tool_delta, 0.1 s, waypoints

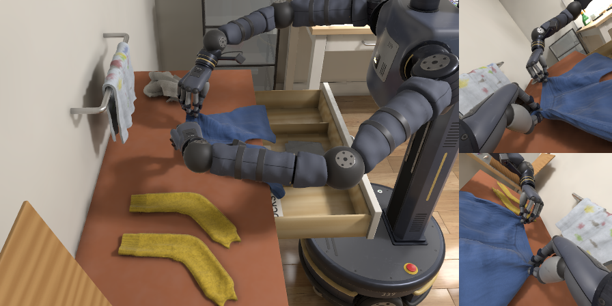R -102 741 1102, -12 97 -21, -47 -24 -85, 1, tips 15 37 125, 22 52 126, 6 53 127, -12 47 121, -28 49 109. L -100 741 933, -12 87 47, 25 49 -84, 0, tips 15 -37 123, 21 -50 125, 4 -47 125, -13 -47 122, -28 -49 110. Base. Camera 1550, 0 63 77, 100 0 0

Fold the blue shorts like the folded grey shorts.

R474512512501500502499t505545474i497474487m499486492r500500500l500500500 L471497511491493487500t505463479i496524487m502511493r500499500l500500500 B500500499
